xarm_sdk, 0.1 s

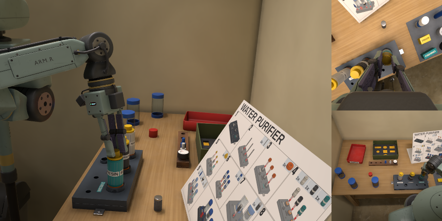R 465 -221 145, 17 -15 -97, -64 -76 0, 22. Base. Camera 437 -935 459, 20 94 -29, 98 -20 4
arm.set_servo_cartesian([464.6, -220.5, 145.3, 179.8, -13.0, -40.1])
arm.set_gripper_position(154)
base.move(0.0, 0.0, 0.0)

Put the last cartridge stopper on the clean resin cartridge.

arm.set_servo_cartesian([464.6, -220.5, 145.3, 179.8, -13.0, -39.6])
arm.set_gripper_position(269)
